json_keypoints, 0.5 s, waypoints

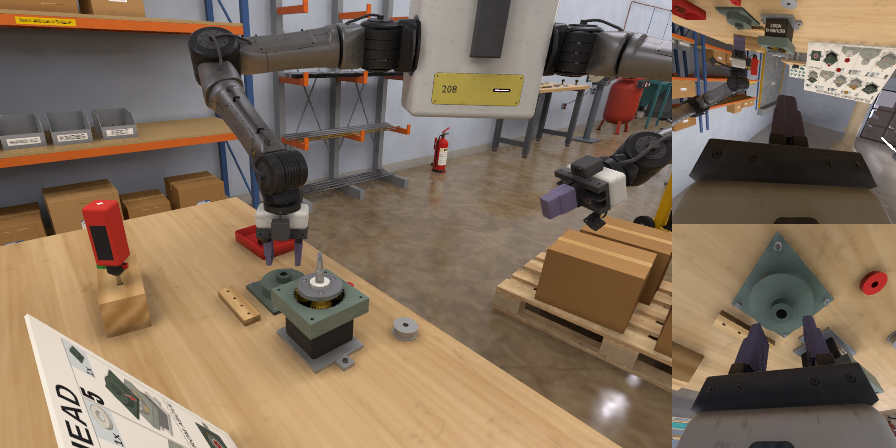R 382 -426 87, 0 0 -100, -2 100 0, 44. L 442 38 230, 23 -88 -43, 97 25 0, 0. Base. Camera 1073 -327 467, -91 0 -41, -1 100 2
{"right": {"points": [382.0, -426.0, 207.3, 382.4, -458.2, 87.3, 381.1, -393.8, 87.3]}, "left": {"points": [414.4, 143.2, 280.9, 451.4, 40.7, 229.8, 432.1, 35.7, 229.8]}, "base": [0.0, 0.0, 0.000]}

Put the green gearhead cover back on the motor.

{"right": {"points": [377.7, -428.1, 163.7, 378.2, -460.4, 43.7, 376.9, -395.9, 43.7]}, "left": {"points": [414.7, 143.5, 281.0, 451.9, 41.0, 230.0, 432.3, 35.9, 229.9]}, "base": [0.1, 0.2, 0.000]}
